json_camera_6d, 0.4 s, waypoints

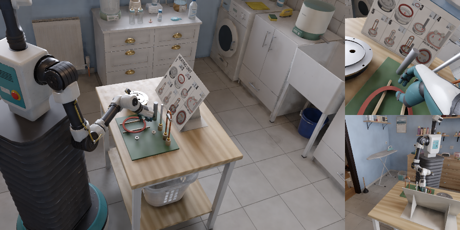R -159 25 1767, -15 63 76, 92 -19 34, 20, tips 15 29 124, 24 65 125, 6 65 125, -10 40 66, -22 39 59. Base. Camera 1233, 9 -75 -65
{"arm": {"position": [-0.159, 0.025, 1.767], "rotation": [-0.360, -0.749, 0.556, 0.921, -0.189, 0.341], "gripper": 0.020, "thumb": [0.015, 0.029, 0.124], "index": [0.024, 0.065, 0.125], "middle": [0.006, 0.065, 0.125], "ring": [-0.010, 0.040, 0.066], "little": [-0.022, 0.039, 0.059]}, "base": [0.000, 0.000, 0.000]}

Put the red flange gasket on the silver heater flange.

{"arm": {"position": [-0.162, 0.043, 1.781], "rotation": [-0.358, -0.754, 0.551, 0.920, -0.184, 0.346], "gripper": 0.021, "thumb": [0.015, 0.029, 0.124], "index": [0.024, 0.065, 0.125], "middle": [0.006, 0.065, 0.125], "ring": [-0.010, 0.040, 0.067], "little": [-0.021, 0.039, 0.060]}, "base": [0.000, 0.000, 0.000]}
